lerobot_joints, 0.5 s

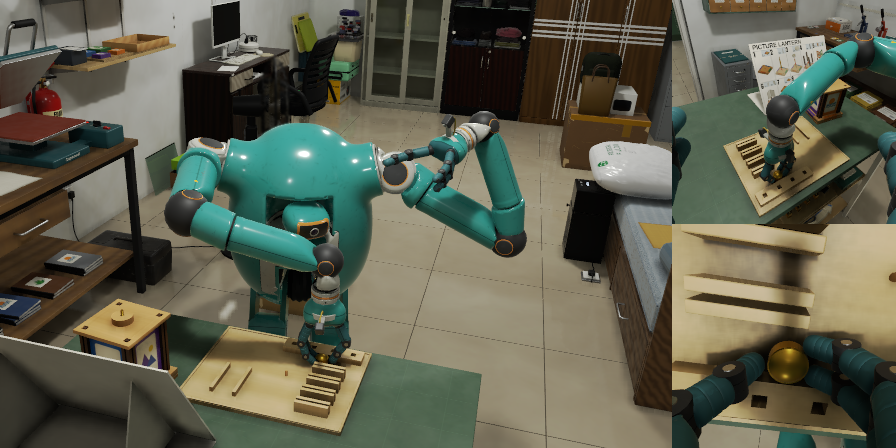R joints 105 25 -89 91 -89 74 3, 419 63 29, 0 0 -100, -10 -99 0, 26, tips 0 -22 146, 12 21 147, -12 21 146. L joints 34 60 62 142 -61 90 -72, 280 247 413, 59 -75 -29, -78 -62 2, 126, tips 0 75 145, 12 -74 147, -12 -74 147. Torso joints 452. Base. Camera 1618 30 873, -91 4 -40, 2 100 4
{"right_j1.pos": 105.3, "right_j2.pos": 24.8, "right_j3.pos": -89.2, "right_j4.pos": 90.6, "right_j5.pos": -88.8, "right_j6.pos": 74.1, "right_j7.pos": 3.4, "right_grip.pos": 21, "right_thumb_x.pos": 0.0, "right_thumb_y.pos": -22.1, "right_thumb_z.pos": 145.5, "right_index_x.pos": 11.5, "right_index_y.pos": 21.2, "right_index_z.pos": 146.8, "right_middle_x.pos": -11.5, "right_middle_y.pos": 21.4, "right_middle_z.pos": 146.3, "left_j1.pos": 34.3, "left_j2.pos": 59.5, "left_j3.pos": 62.4, "left_j4.pos": 142.1, "left_j5.pos": -60.6, "left_j6.pos": 89.5, "left_j7.pos": -71.6, "left_grip.pos": 100, "left_thumb_x.pos": 0.0, "left_thumb_y.pos": 75.1, "left_thumb_z.pos": 145.4, "left_index_x.pos": 11.5, "left_index_y.pos": -74.1, "left_index_z.pos": 146.5, "left_middle_x.pos": -11.5, "left_middle_y.pos": -74.1, "left_middle_z.pos": 146.5, "t1.pos": 452.5, "forward.pos": 0.0, "left.pos": 0.0, "turn_left.pos": 0.0}

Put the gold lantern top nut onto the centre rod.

{"right_j1.pos": 105.3, "right_j2.pos": 24.8, "right_j3.pos": -89.2, "right_j4.pos": 90.7, "right_j5.pos": -88.8, "right_j6.pos": 74.1, "right_j7.pos": 3.4, "right_grip.pos": 4, "right_thumb_x.pos": 0.0, "right_thumb_y.pos": -10.3, "right_thumb_z.pos": 141.9, "right_index_x.pos": 11.5, "right_index_y.pos": 10.2, "right_index_z.pos": 144.2, "right_middle_x.pos": -11.5, "right_middle_y.pos": 12.4, "right_middle_z.pos": 143.9, "left_j1.pos": 34.3, "left_j2.pos": 59.5, "left_j3.pos": 62.4, "left_j4.pos": 142.1, "left_j5.pos": -60.6, "left_j6.pos": 89.5, "left_j7.pos": -71.6, "left_grip.pos": 100, "left_thumb_x.pos": 0.0, "left_thumb_y.pos": 75.2, "left_thumb_z.pos": 145.4, "left_index_x.pos": 11.5, "left_index_y.pos": -74.1, "left_index_z.pos": 146.5, "left_middle_x.pos": -11.5, "left_middle_y.pos": -74.1, "left_middle_z.pos": 146.5, "t1.pos": 452.5, "forward.pos": 0.1, "left.pos": 0.1, "turn_left.pos": 0.0}
